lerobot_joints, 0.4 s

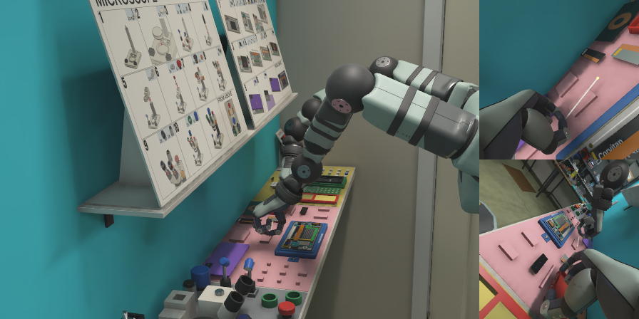R joints 111 34 43 79 21 -45 -116, 545 -173 30, 3 1 -100, -2 100 1, 22, tips 13 15 91, 14 63 92, 5 36 62, -8 34 55. L joints 120 5 43 99 47 13 7, 551 65 25, -2 -1 -100, -99 -10 2, 0, tips 15 -32 91, 16 -43 91, 5 -37 56, -9 -35 50. Torso joints 670. Base. Camera 210 1266 591, 31 -91 -28, -95 -31 -5
{"right_j1.pos": 111.4, "right_j2.pos": 34.5, "right_j3.pos": 43.1, "right_j4.pos": 79.0, "right_j5.pos": 21.4, "right_j6.pos": -45.0, "right_j7.pos": -115.7, "right_grip.pos": 27, "right_thumb_x.pos": 13.4, "right_thumb_y.pos": 15.4, "right_thumb_z.pos": 91.0, "right_index_x.pos": 13.6, "right_index_y.pos": 63.0, "right_index_z.pos": 91.7, "right_middle_x.pos": 5.5, "right_middle_y.pos": 36.2, "right_middle_z.pos": 62.1, "right_ring_x.pos": -8.1, "right_ring_y.pos": 34.3, "right_ring_z.pos": 54.9, "left_j1.pos": 119.8, "left_j2.pos": 4.7, "left_j3.pos": 43.0, "left_j4.pos": 99.2, "left_j5.pos": 46.9, "left_j6.pos": 13.0, "left_j7.pos": 7.4, "left_grip.pos": 0, "left_thumb_x.pos": 14.8, "left_thumb_y.pos": -32.3, "left_thumb_z.pos": 90.8, "left_index_x.pos": 16.2, "left_index_y.pos": -43.1, "left_index_z.pos": 91.0, "left_middle_x.pos": 5.4, "left_middle_y.pos": -36.7, "left_middle_z.pos": 55.9, "left_ring_x.pos": -8.9, "left_ring_y.pos": -34.6, "left_ring_z.pos": 49.7, "t1.pos": 669.6, "forward.pos": 0.0, "left.pos": 0.0, "turn_left.pos": 0.0}

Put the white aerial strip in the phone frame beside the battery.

{"right_j1.pos": 111.4, "right_j2.pos": 34.5, "right_j3.pos": 43.1, "right_j4.pos": 78.9, "right_j5.pos": 21.4, "right_j6.pos": -45.1, "right_j7.pos": -115.7, "right_grip.pos": 27, "right_thumb_x.pos": 13.8, "right_thumb_y.pos": 15.9, "right_thumb_z.pos": 91.3, "right_index_x.pos": 13.6, "right_index_y.pos": 62.5, "right_index_z.pos": 91.6, "right_middle_x.pos": 5.4, "right_middle_y.pos": 36.2, "right_middle_z.pos": 61.8, "right_ring_x.pos": -8.1, "right_ring_y.pos": 34.3, "right_ring_z.pos": 54.5, "left_j1.pos": 121.2, "left_j2.pos": 8.0, "left_j3.pos": 44.2, "left_j4.pos": 103.5, "left_j5.pos": 42.2, "left_j6.pos": 7.3, "left_j7.pos": -0.1, "left_grip.pos": 0, "left_thumb_x.pos": 14.9, "left_thumb_y.pos": -36.0, "left_thumb_z.pos": 89.0, "left_index_x.pos": 16.2, "left_index_y.pos": -41.1, "left_index_z.pos": 91.0, "left_middle_x.pos": 5.4, "left_middle_y.pos": -36.7, "left_middle_z.pos": 55.8, "left_ring_x.pos": -8.9, "left_ring_y.pos": -34.7, "left_ring_z.pos": 49.7, "t1.pos": 669.6, "forward.pos": 0.0, "left.pos": -0.2, "turn_left.pos": 0.0}
